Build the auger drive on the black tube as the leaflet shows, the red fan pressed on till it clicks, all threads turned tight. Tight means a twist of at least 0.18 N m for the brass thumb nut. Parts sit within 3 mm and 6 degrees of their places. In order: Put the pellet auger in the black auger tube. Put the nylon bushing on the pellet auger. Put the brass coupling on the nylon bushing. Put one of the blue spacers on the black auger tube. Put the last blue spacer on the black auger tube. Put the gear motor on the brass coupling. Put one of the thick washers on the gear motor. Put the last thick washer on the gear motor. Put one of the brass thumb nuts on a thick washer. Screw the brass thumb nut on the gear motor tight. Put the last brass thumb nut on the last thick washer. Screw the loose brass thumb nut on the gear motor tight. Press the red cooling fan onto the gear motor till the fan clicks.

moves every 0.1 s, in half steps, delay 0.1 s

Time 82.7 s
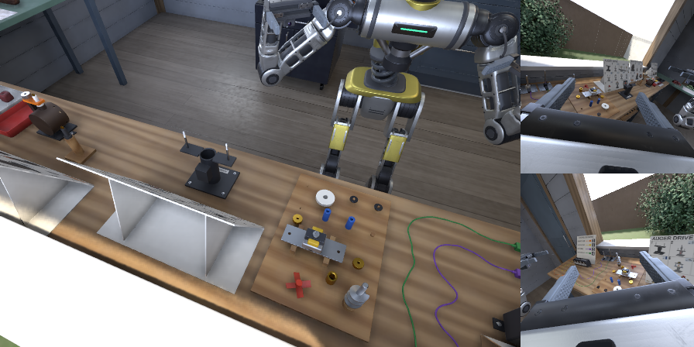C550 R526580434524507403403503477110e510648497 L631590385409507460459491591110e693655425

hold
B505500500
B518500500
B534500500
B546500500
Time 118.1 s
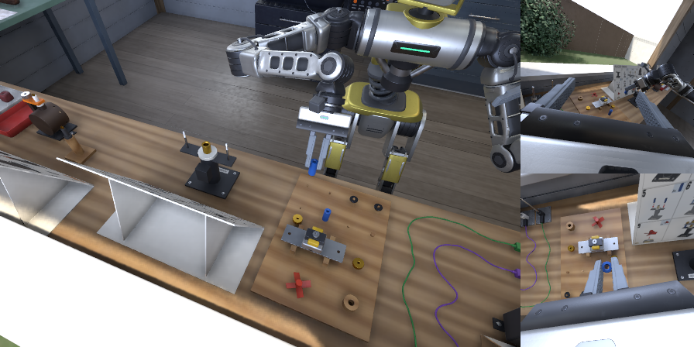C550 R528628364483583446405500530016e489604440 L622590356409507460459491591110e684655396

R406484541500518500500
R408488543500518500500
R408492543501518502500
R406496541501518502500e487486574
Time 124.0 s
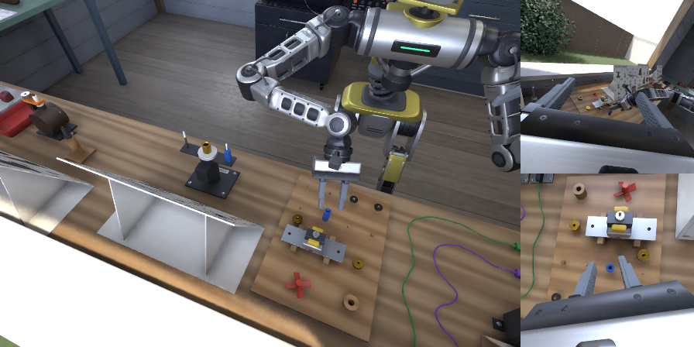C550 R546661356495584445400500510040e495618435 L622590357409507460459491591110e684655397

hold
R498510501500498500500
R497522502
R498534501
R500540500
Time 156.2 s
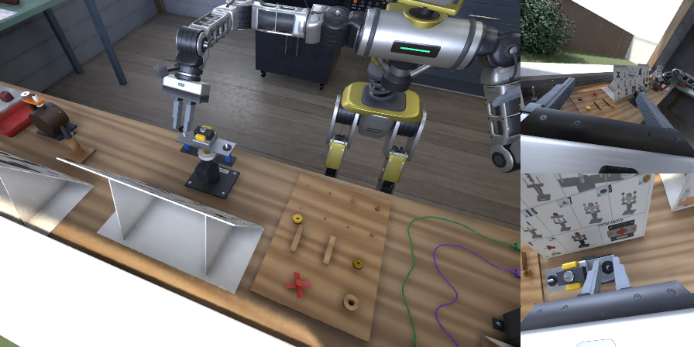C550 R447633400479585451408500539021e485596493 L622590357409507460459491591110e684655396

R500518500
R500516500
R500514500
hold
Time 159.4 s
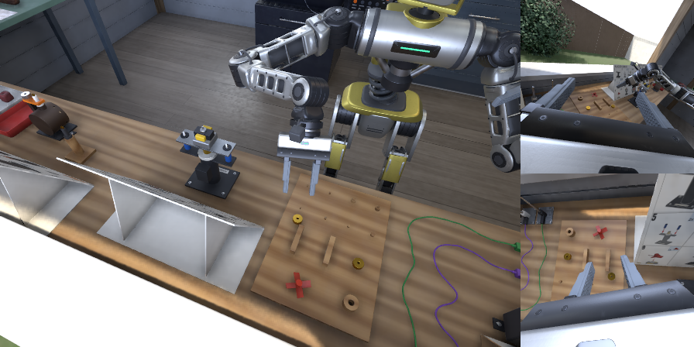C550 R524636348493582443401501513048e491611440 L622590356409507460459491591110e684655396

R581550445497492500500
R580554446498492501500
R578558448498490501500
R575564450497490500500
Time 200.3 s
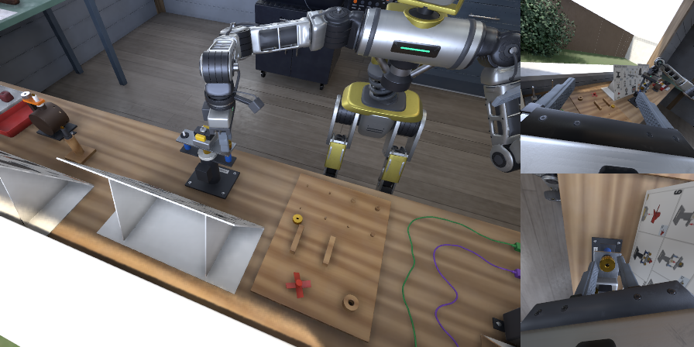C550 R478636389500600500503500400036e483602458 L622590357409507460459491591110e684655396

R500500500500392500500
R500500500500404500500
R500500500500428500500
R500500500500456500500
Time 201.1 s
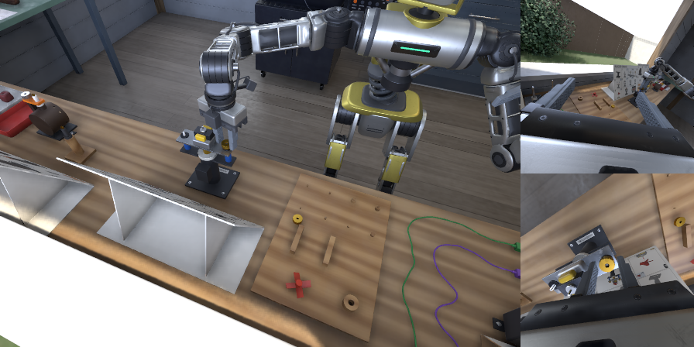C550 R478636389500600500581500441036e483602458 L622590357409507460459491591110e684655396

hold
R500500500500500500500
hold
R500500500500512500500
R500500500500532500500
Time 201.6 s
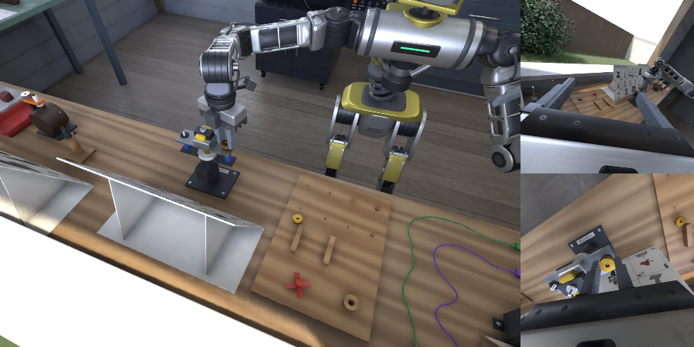C550 R478636389500600500580500440026e483602458 L622590357409507460459491591110e684655396

R500500500500560500500
R500500500500588500500
R500500500500604500500e499492498
R500500500500608500500
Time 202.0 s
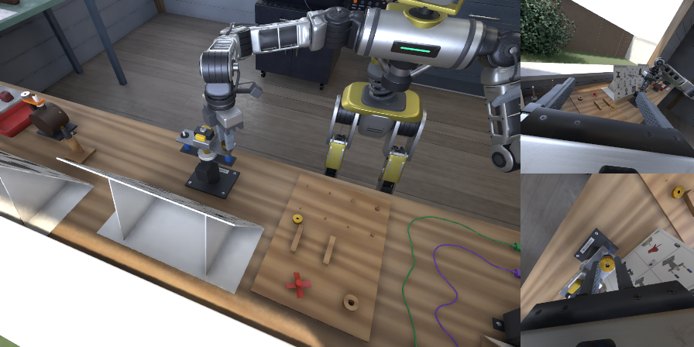C550 R478636389500600500547500412026e483602458 L622590357409507460459491591110e684655396

R500500500500608500500
R500500500500608500500
R500500500500608500500
R500500500500610500500
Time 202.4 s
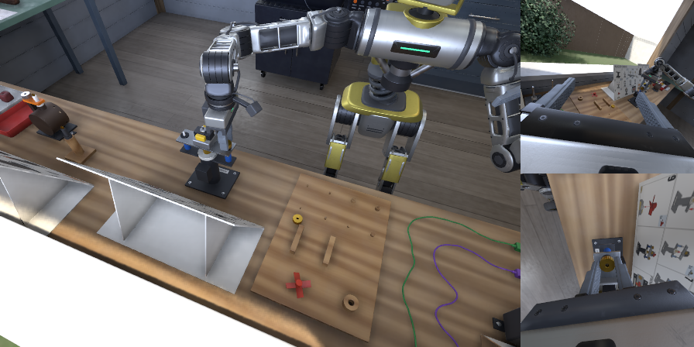C550 R478636389500600500467500406026e483602458 L622590356409507460459491591110e684655396

R500500500500610500500
R500500500500608500500
R501500502500608500500
R501500502500610500500
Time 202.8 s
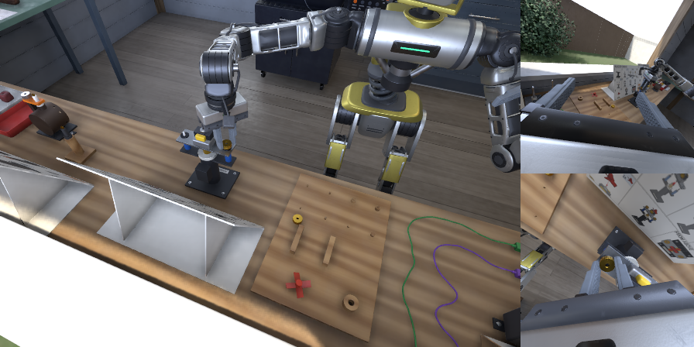C550 R478636389500600500408500460026e483602458 L622590356409507460459491591110e684655396

R501500502500608500500
R501500502500608500500
R501500502500610500500
R501500502500610500500
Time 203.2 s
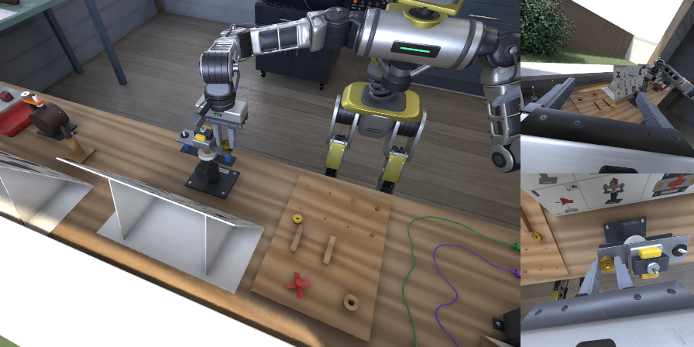C550 R478636389500600500409500541026e483603458 L622590356409507460459491591110e684655396

R501500502500608500500
R501500502500608500500
R501498502500610500500
R500498500500610500500e500496503
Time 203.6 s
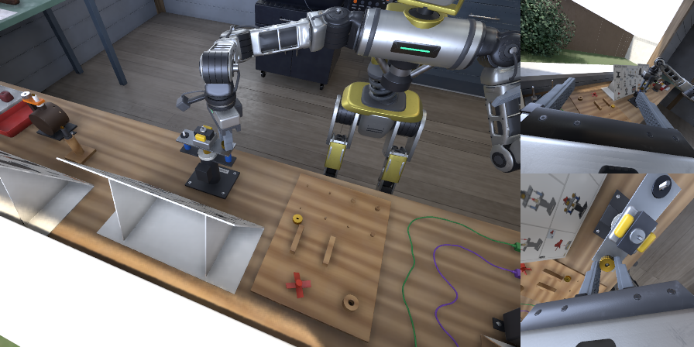C550 R478636389500600500468500595026e483604458 L622590357409507460459491591110e684655396

R500500500500610500500
R500500500500612500500
R498500501500612500500
R498500501500612500500
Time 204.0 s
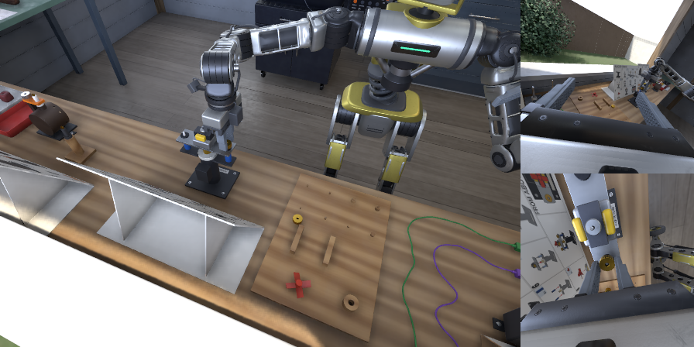C550 R478636389500600500548500588027e483604458 L622590356409507460459491591110e684655396

R500500500500598500500
R502500499500574500500
R500500500500546500500
R501500502500524500500
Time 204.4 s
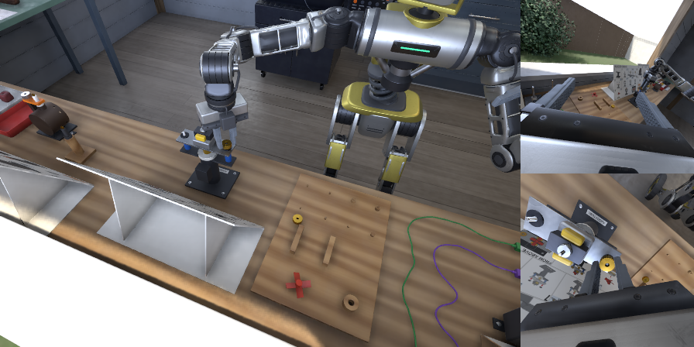C550 R478636389500600500593500536026e483604457 L622590356409507460459491591110e684655396

hold
hold
R500500500500500500510
hold
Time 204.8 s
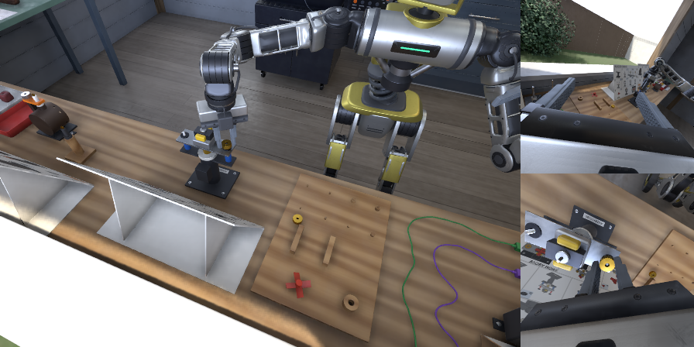C550 R478636389500600500596500526026e483604457 L622590356409507460459491591110e684655396

hold
hold
R500500500500498500500
R500498500500478500500
R500498500500454500500
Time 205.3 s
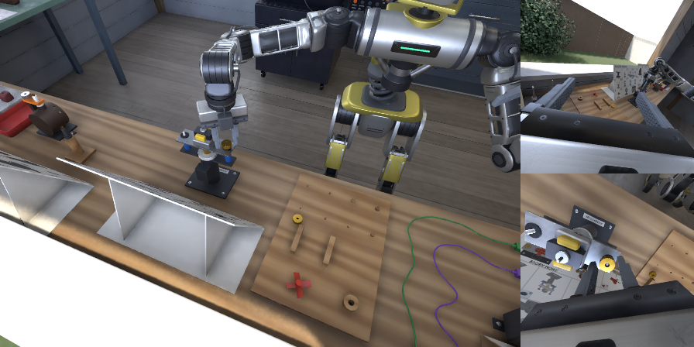C550 R478636389500600500596500527036e483604457 L622590357409507460459491591110e684655396

R500498500500432500500
R500498500500416500500
R500496500502408499500
R500496500502408499500
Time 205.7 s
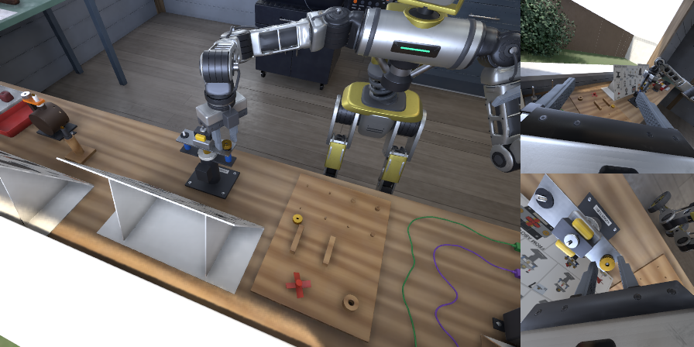C550 R478635389500600500573500569036e483604457 L622590357409507460459491591110e684655396

R500496500500408500500
R500496500498406501500
R500496500500406500500
R500496500500414500500
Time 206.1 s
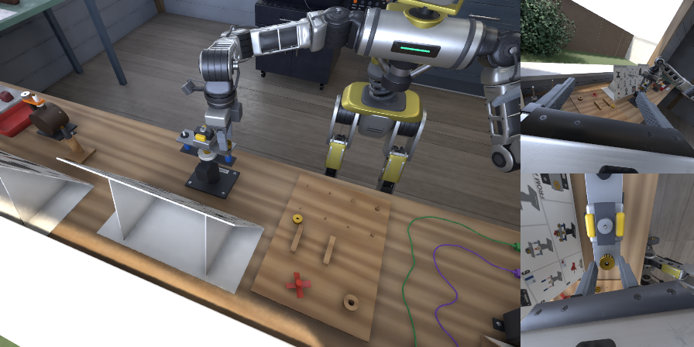C550 R478634389500600500510500600036e483603457 L622590357409507460459491591110e684655396

R502486499498444501500
R505476496497474502512e498482501
R521470485492480506500
R536472471489474508500
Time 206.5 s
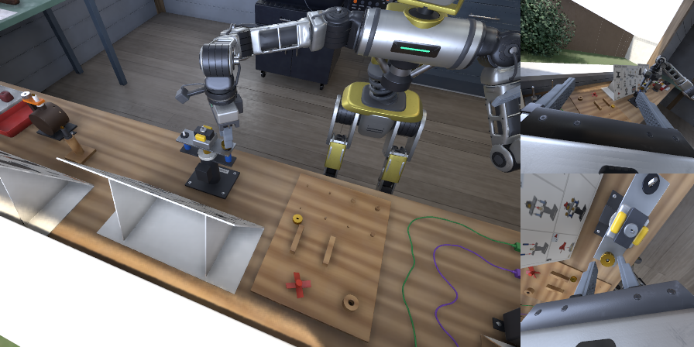C550 R478631389499600499466501594049e483601457 L622590357409507460459491591110e684655396

R550490463487470509500
R556508459487470509500
R556522459485470511500
R556528459485468511500
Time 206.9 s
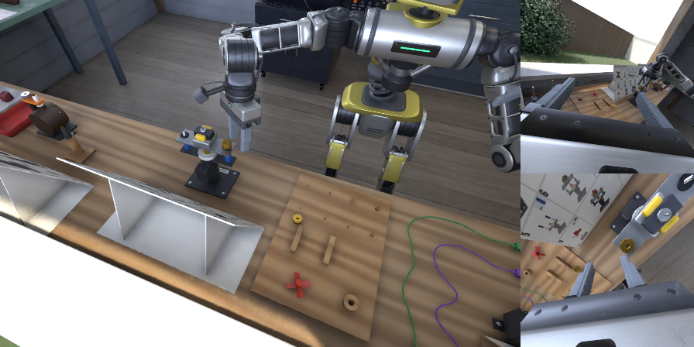C550 R488629381493599489446506584048e484601454 L622590357409507460459491591110e684655396

R555532460487468509500
R553536461487468509500
R552540462484468509500
R550542463484468509500
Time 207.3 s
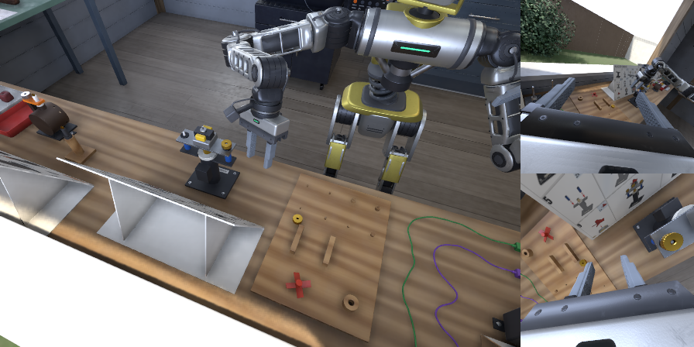C550 R501636372489597477427508568048e485605451 L622590356409507460459491591110e684655396

R548542464487470509500
R547546466487470509500
R544550468485468511500
R542552469485468511500
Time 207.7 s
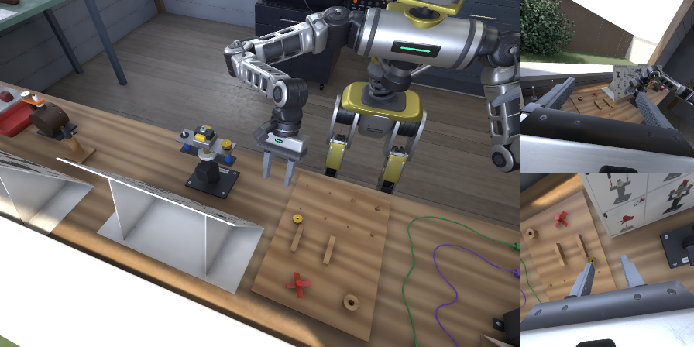C550 R511646364489593464412508547048e487610448 L622590356409507460459491591110e684655396

R541554472485468511500
R540556473485468511500
R534558475487470509500e506520498
R529556479486472508500
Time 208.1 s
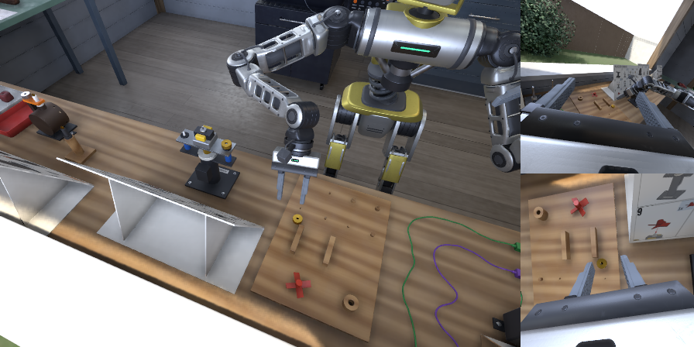C550 R521658358492587452403504523048e489616447 L622590357409507460459491591110e684655396

R521542485489478505500
R512528493494486505500
R505512496497494502500
hold
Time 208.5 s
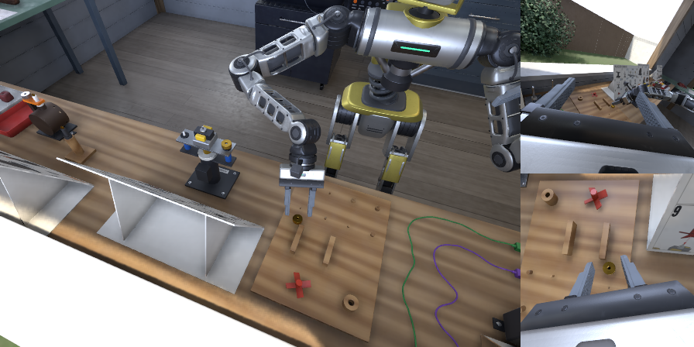C550 R525667354497583444400500507048e490619447 L622590356409507460459491591110e684655397

hold
hold
R500508500
R501518502500498500500
R501526502
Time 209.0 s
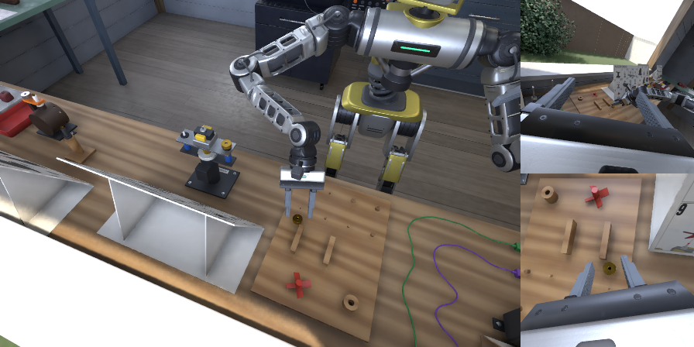C550 R526669354497583444400500506048e490620447 L622590357409507460459491591110e684655397

R500530500
R500526500
R498518501
R501510502
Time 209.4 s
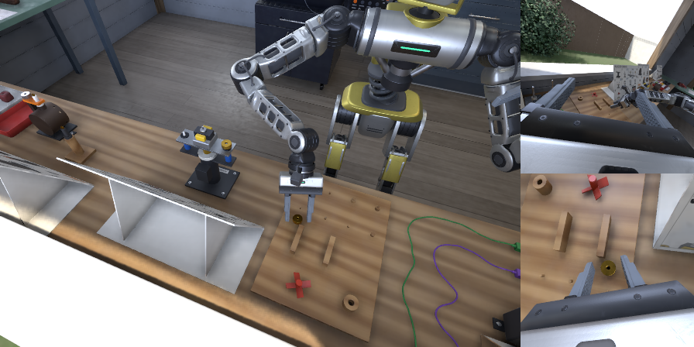C550 R526675354497583444400500505048e490622447 L622590356409507460459491591110e684655397

hold
hold
R500500500500500500460
R500500500500500500460
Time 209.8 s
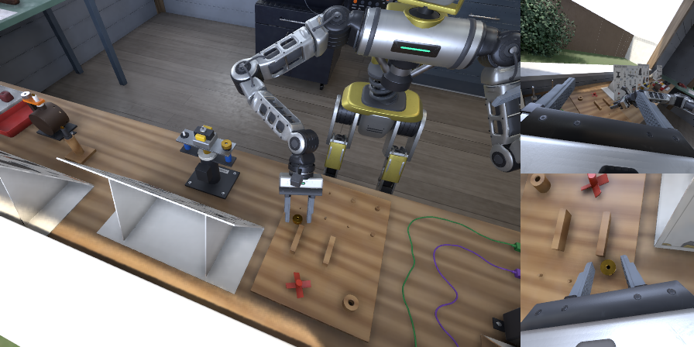C550 R526675354497583444400500505043e491623447 L622590357409507460459491591110e684655397

R500500500500500500473
hold
R500496500
R499484498
R497466500500502500500
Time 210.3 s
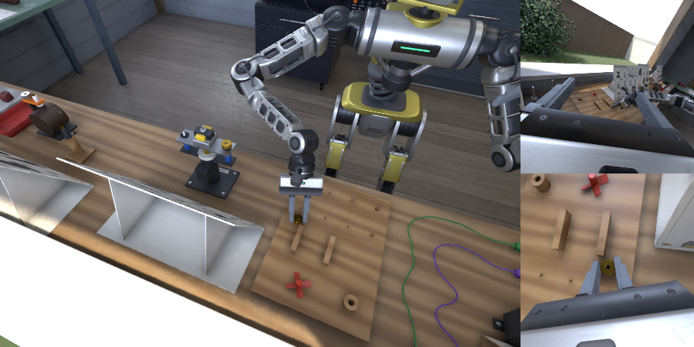C550 R526675355497583444400500505025e491623447 L622590356409507460459491591110e684655397

R497440502500504500500
R491418504500504500500
R483404510500506500500
R473402515500506500500
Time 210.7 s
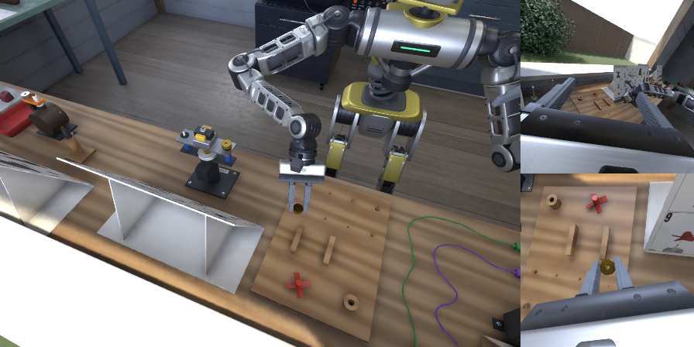C550 R524660355496583444400500508025e489618447 L622590356409507460459491591110e684655397

R463406520500506500500
R453412527500506500500e483452527
R442420533500506500500e483456537
R434428536500506500500
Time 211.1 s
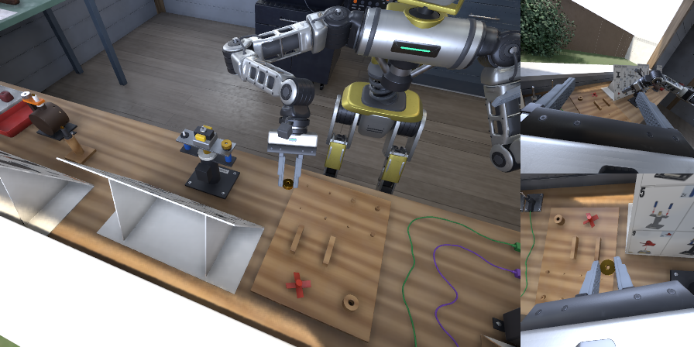C550 R515640360493583444401500513025e485609452 L622590356409507460459491591110e684655396

R426438542500506500500
R422444545500508500500
R417454546502508499500
R416460547503506500500
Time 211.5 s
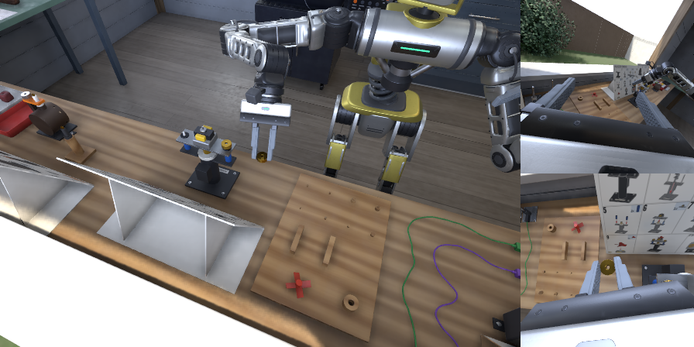C550 R499626370490583445402501518025e482603464 L622590357409507460459491591110e684655396

R412466550501506502500
R411470551500506500500
R411476551500506500500
R411482551500508500500
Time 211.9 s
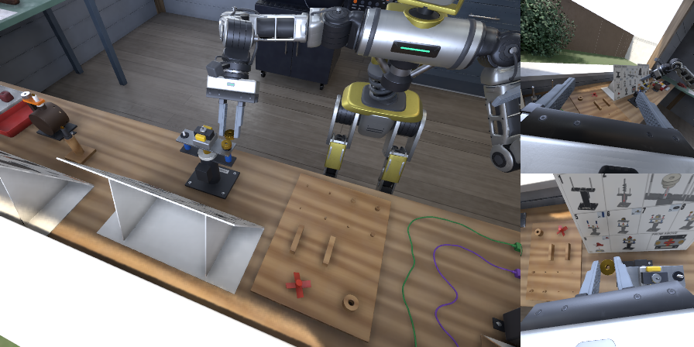C550 R479619381488583446403501522025e482599477 L622590357409507460459491591110e684655396

R409486552500508500500
R407490553500506500500
R407496553498506501500
R415508550500508503500
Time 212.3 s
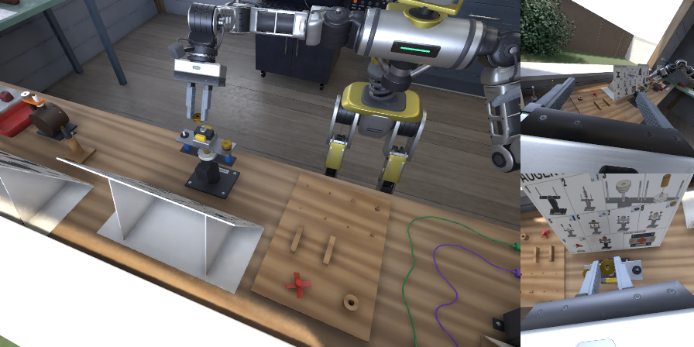C550 R459616393485583446404501527025e483597487 L622590357409507460459491591110e684655396

R439540535501506502500
R466566518
R486562508500502500500
R498542504
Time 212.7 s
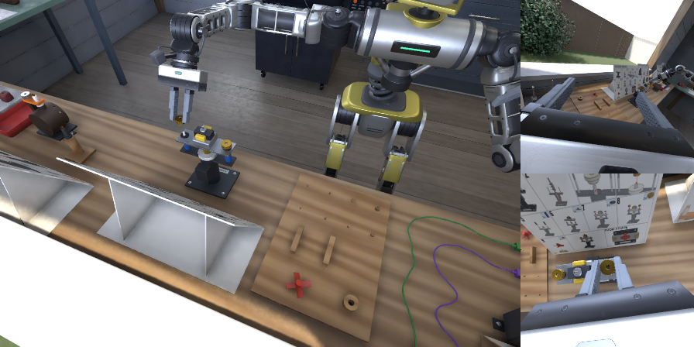C550 R447626399483583447405500530025e485596493 L622590356409507460459491591110e684655396

R501522502
hold
hold
hold
R500504500
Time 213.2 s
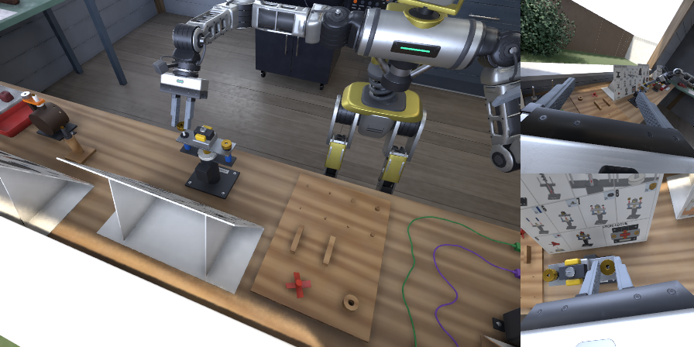C550 R447630400483583447405500531025e485595495 L622590357409507460459491591110e684655396

R500510500500498500500
R500514500
R500514500
R500512500
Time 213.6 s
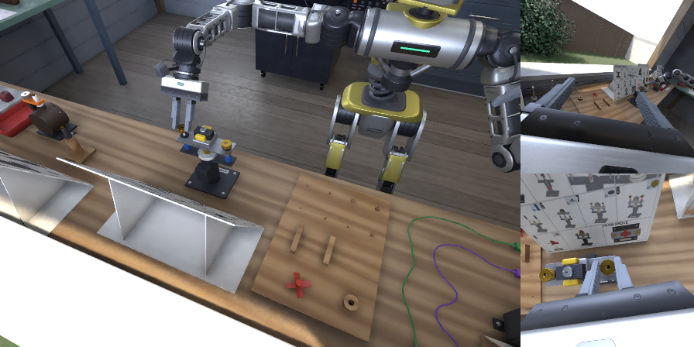C550 R447633400483583447405500530025e485595495 L622590357409507460459491591110e684655396

R500510500
R500506500
hold
R502500499
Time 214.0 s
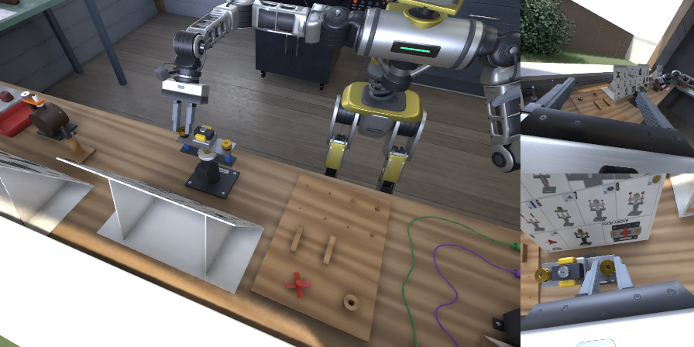C550 R447635400483583447405500530025e485595495 L622590357409507460459491591110e684655396

hold
R502500499500500500513
hold
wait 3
R500500500504498499500
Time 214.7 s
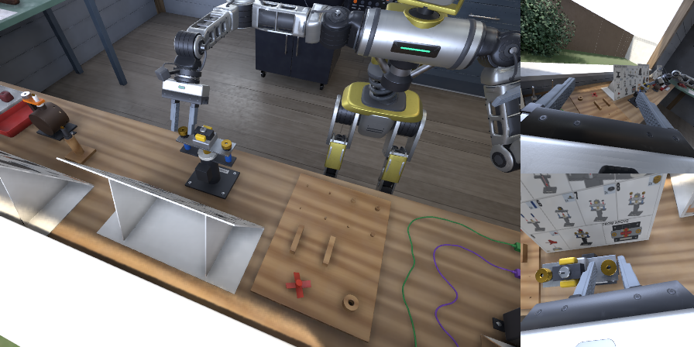C550 R448635400483583447405500530038e485595495 L622590357409507460459491591110e684655396

R501500502509494498500
R501502502516490498500
R501502502523488498500
R500502500526486498500
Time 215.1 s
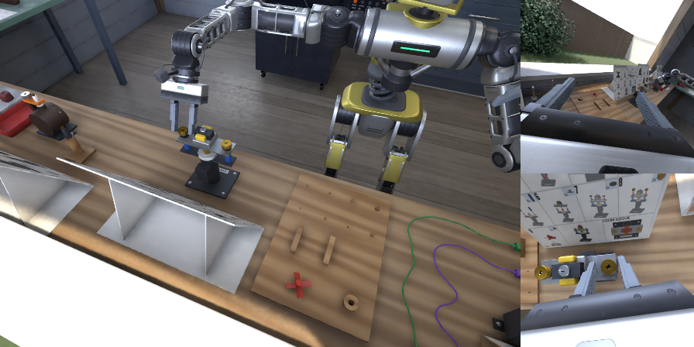C550 R448635400486587452403499526038e484596492 L622590357409507460459491591110e684655396

R501504502528484497500
R500502503529484496500
R500502503529484496500e493504443
R502502503528484497500
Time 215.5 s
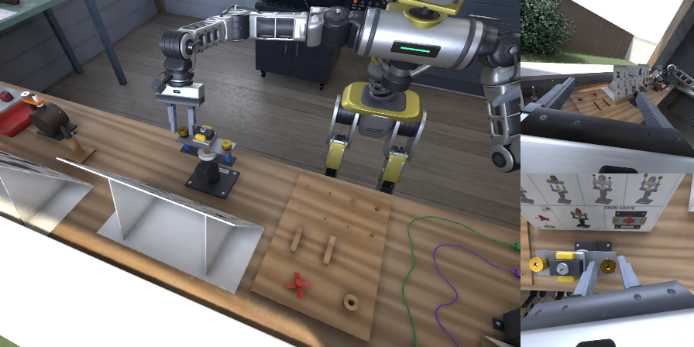C550 R448635400493595470401498514038e482600480 L622590357409507460459491591110e684655396

R502500503528486497500
R501502502528486497500
R501500502525486497500
R500500503518490497500
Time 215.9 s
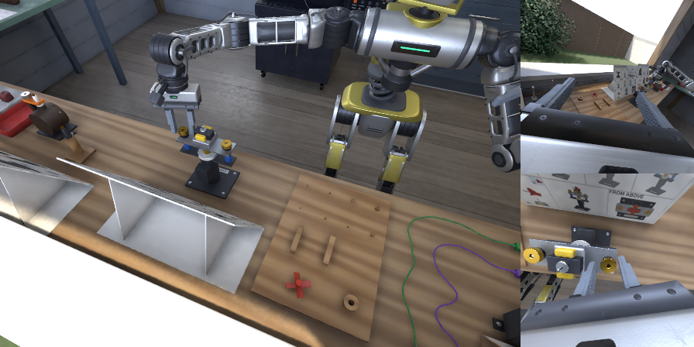C550 R448635401499599490400499502038e482600468 L622590357409507460459491591110e684655396

R500500503512494499500
hold
hold
hold
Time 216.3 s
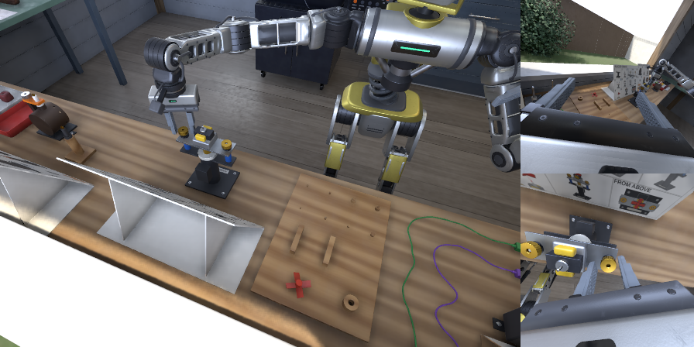C550 R448635401500600500400500496038e482599462 L622590356409507460459491591110e684655396

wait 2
R500502500
hold
R500502500
hold
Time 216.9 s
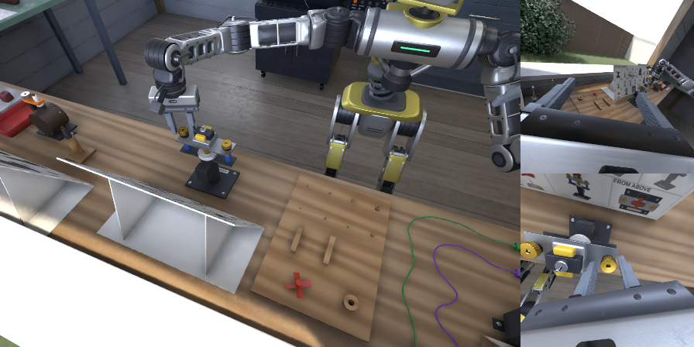C550 R448636401500600500400500496038e482599462 L622590357409507460459491591110e684655396

hold
R497498500502500499497
R496498501503496500500
R498498501501476502500
R500498500500454500500
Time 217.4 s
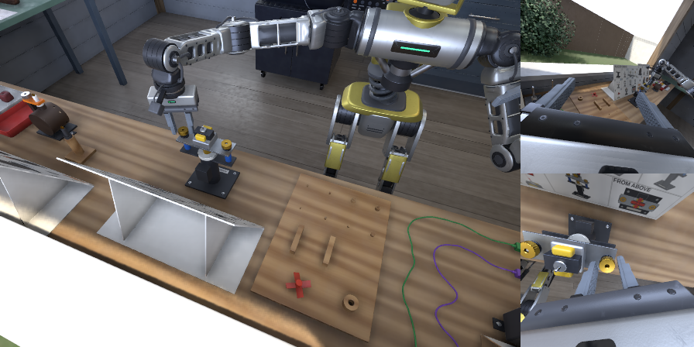C550 R448636401500600501400500493035e482599461 L622590356409507460459491591110e684655396

R500500500499426498500
R500500500499404498500
R500500500500396500500
R500500500500394500500
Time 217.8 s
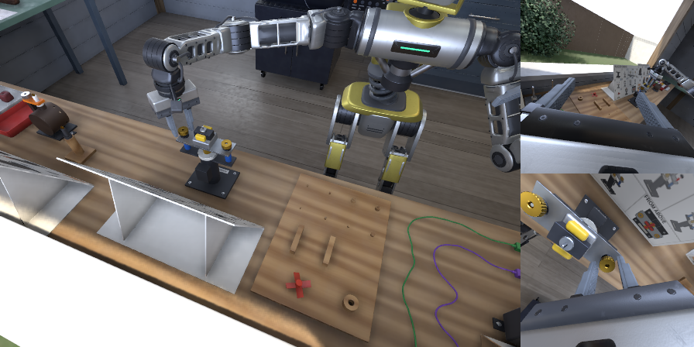C550 R448635401500600500422501437035e482599462 L622590357409507460459491591110e684655396

R500500500500392500500
R500500500500394500500
R500500500500394500500
R500500500500396500500
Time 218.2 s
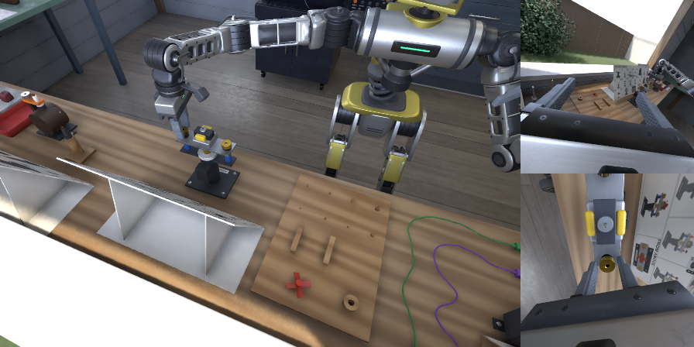C550 R448635401500600500492500400035e482599462 L622590357409507460459491591110e684655396

R500500500500416500500
R500500500500440500500
R500500500500468500500
hold
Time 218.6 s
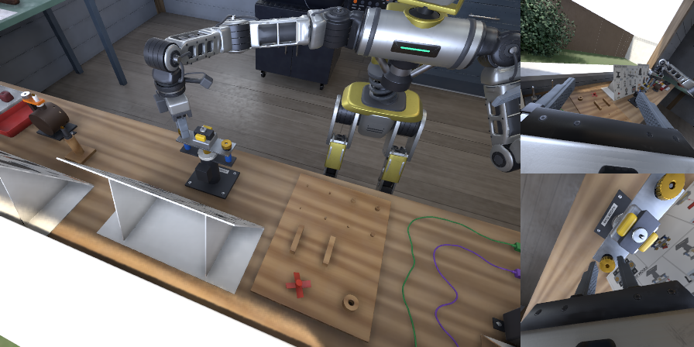C550 R448635401500600500547500412035e482599462 L622590357409507460459491591110e684655396

hold
R500500500500502500485
hold
hold
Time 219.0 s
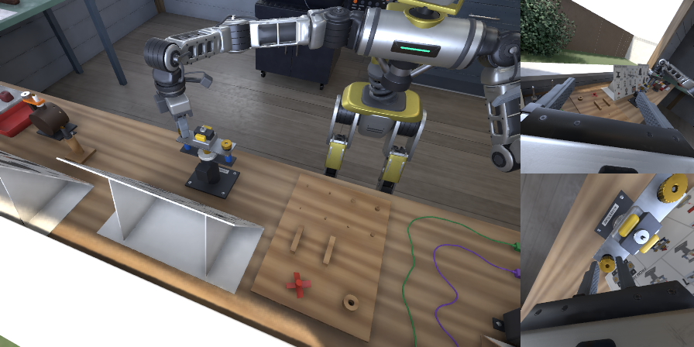C550 R448635401500600500548500412026e482599462 L622590357409507460459491591110e684655396

hold
R500500500500504500500
R500500500500522500500
R500500500500546500500
